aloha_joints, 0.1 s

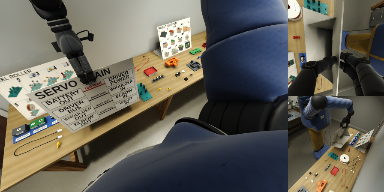R joints 126 23 -106 120 -69 45 8, 521 0 1228, -31 0 -95, -95 -1 31, 0, tips 0 -7 174, 15 12 177, -15 12 178. Torso joints 756. Base. Camera 120 -39 1561, 50 -29 -82, -50 -87 0
[2.199, 0.400, -1.852, 2.096, -1.205, 0.788, 0.142, 0.00, 0.000, -0.007, 0.174, 0.015, 0.012, 0.177, -0.015, 0.012, 0.178, 0.756, 0.000, 0.000, 0.000]

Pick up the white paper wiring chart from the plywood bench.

[2.201, 0.401, -1.852, 2.096, -1.205, 0.789, 0.143, 0.00, 0.000, 0.015, 0.162, 0.015, -0.009, 0.168, -0.015, -0.008, 0.169, 0.756, 0.000, 0.000, -0.044]
